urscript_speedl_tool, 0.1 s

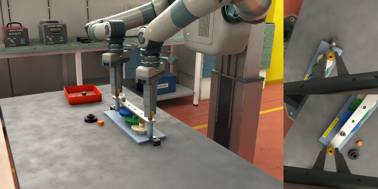R -106 381 1248, 0 100 0, -54 0 -84, 27. L 31 380 988, 0 100 0, -46 0 -89, 27. Base. Camera 1286, 0 30 95, 100 0 0

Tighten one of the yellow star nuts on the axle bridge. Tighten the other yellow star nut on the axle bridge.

speedl(in_tool([0.000, 0.000, 0.000, 0.00, 0.00, 0.00]), a=5) # right
rq_move(172) # right
speedl(in_tool([0.000, 0.000, 0.000, 0.01, -0.01, -0.04]), a=5) # left
rq_move(172) # left
set_base([0.000, 0.000, 0.00])
